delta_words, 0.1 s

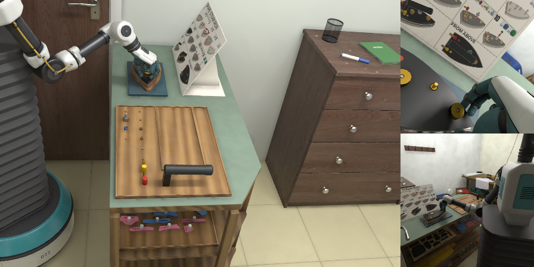R -107 907 1529, 0 100 0, 99 0 11, 27, tips 15 26 124, 24 70 126, 6 67 125, -10 40 66, -22 39 60. Base. Camera 979, 8 61 79, 99 -13 0

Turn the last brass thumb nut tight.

R right 15 away 8 tipaway 0 close 2t500500500i499496499m500500500r500500499l500500499 B500500500
